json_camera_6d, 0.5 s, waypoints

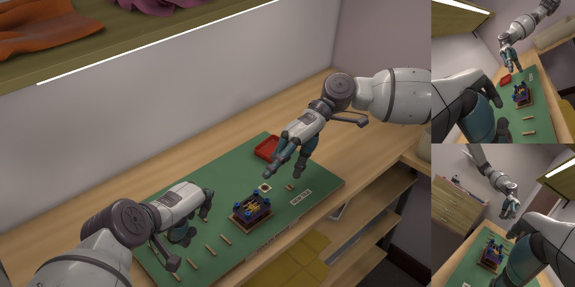R 173 71 997, -35 88 31, -69 -2 -72, 73, tips 26 -3 155, 23 130 153, 8 52 91. L -39 173 842, 20 54 82, -47 79 -40, 10, tips 24 -37 133, 26 -81 135, 9 -54 93. Base. Camera 799, -3 -78 -63
{"right": {"position": [0.173, 0.071, 0.997], "rotation": [0.633, 0.466, -0.618, -0.690, -0.024, -0.724], "gripper": 0.073, "thumb": [0.026, -0.003, 0.155], "index": [0.023, 0.130, 0.153], "middle": [0.008, 0.052, 0.091]}, "left": {"position": [-0.039, 0.173, 0.842], "rotation": [0.857, 0.306, -0.415, -0.473, 0.786, -0.398], "gripper": 0.010, "thumb": [0.024, -0.037, 0.133], "index": [0.026, -0.081, 0.135], "middle": [0.009, -0.054, 0.093]}, "base": [0.000, 0.000, 0.000]}

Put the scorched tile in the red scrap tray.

{"right": {"position": [0.165, 0.073, 1.008], "rotation": [0.398, 0.519, -0.756, -0.856, -0.085, -0.509], "gripper": 0.071, "thumb": [0.022, -0.001, 0.153], "index": [0.021, 0.121, 0.155], "middle": [0.008, 0.054, 0.093]}, "left": {"position": [-0.039, 0.173, 0.842], "rotation": [0.857, 0.306, -0.415, -0.473, 0.786, -0.398], "gripper": 0.010, "thumb": [0.024, -0.037, 0.133], "index": [0.026, -0.081, 0.135], "middle": [0.009, -0.054, 0.093]}, "base": [0.000, 0.000, 0.000]}
